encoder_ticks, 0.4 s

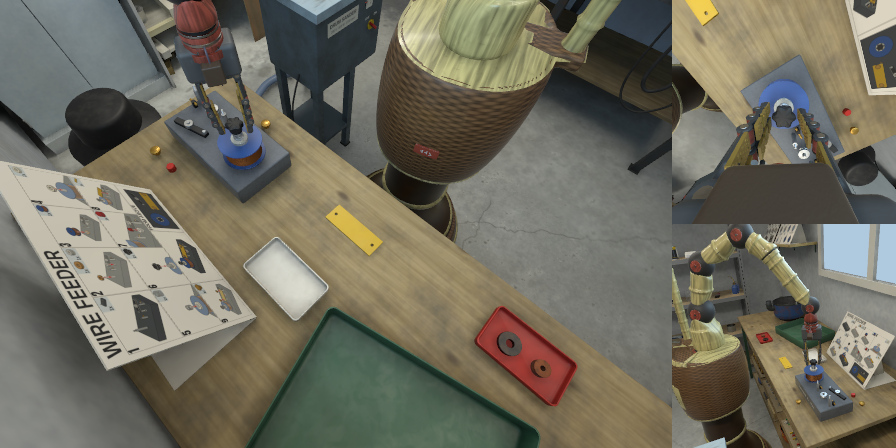R joints 47 15 37 93 0 35 -91, 398 -390 928, 1 0 -100, 70 -72 1, 44. Torso joints 268. Camera 748 3 1438, -40 -17 -90, -43 90 2
2581,2215,2470,3106,2051,2442,1010,44,268

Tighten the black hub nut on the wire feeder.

2578,2216,2469,3105,2042,2445,391,44,268
